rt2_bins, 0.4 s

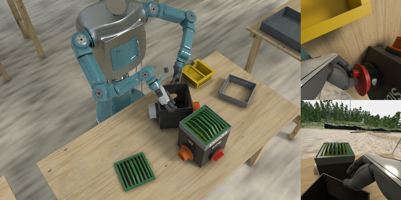R 646 -45 219, 31 49 -82, 84 -54 0, 18, tips 15 30 125, 21 63 126, 4 63 125. L 441 119 71, 33 -94 -4, 2 -4 100, 7, tips 16 -33 124, 21 -54 126, 4 -55 125. Base. Camera 1303 -686 1397, -50 38 -78, 63 78 -3

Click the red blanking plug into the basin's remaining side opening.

0 128 128 128 128 128 128 207 128 128 128 128 128 128 128 128 128 131 122 122 122 126 133 255 128 133 130 128 124 130 128 127 129 128 128 128
